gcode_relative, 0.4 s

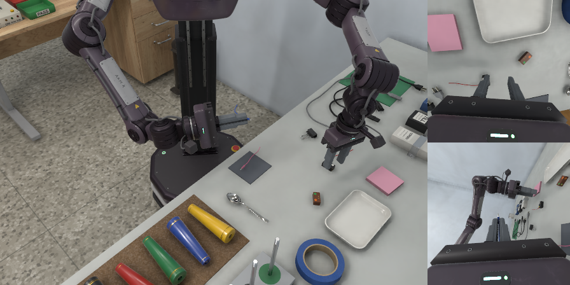R 533 98 205, -6 99 12, 28 13 -95, 4. L 591 355 79, 3 -7 -100, 40 -91 8, 41. Camera 1262 -36 850, -71 6 -70, 8 100 0

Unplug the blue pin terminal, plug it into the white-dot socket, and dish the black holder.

T1 G91 G1 X-0.3 Y-0.1 Z0.2 A0.0 B0.0 C0.0 S0.4
T2 G91 G1 X-28.7 Y22.1 Z-13.6 A-1.8 B12.0 C12.9 S40.5
